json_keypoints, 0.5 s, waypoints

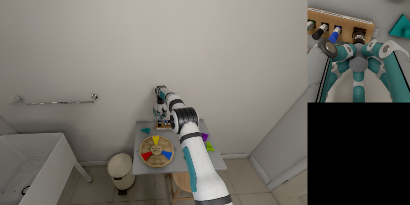R 779 125 922, 0 0 -100, 63 78 0, 22, tips 0 -18 147, 18 -5 147, 11 16 146, -12 16 146, -18 -6 146. Base. Camera 31 187 1651, 79 -1 -61, -1 -100 0
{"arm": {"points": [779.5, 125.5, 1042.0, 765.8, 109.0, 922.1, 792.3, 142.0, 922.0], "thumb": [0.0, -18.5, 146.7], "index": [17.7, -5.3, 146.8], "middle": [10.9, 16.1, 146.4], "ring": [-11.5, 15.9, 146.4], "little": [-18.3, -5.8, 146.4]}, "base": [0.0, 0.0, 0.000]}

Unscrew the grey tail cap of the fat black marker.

{"arm": {"points": [779.6, 125.0, 1042.5, 784.1, 112.7, 922.5, 774.0, 138.2, 922.6], "thumb": [0.0, -11.8, 143.7], "index": [8.0, -2.4, 141.7], "middle": [6.0, 8.1, 142.2], "ring": [-5.6, 8.0, 141.5], "little": [-9.3, -2.1, 141.6]}, "base": [-0.1, -0.2, 0.000]}
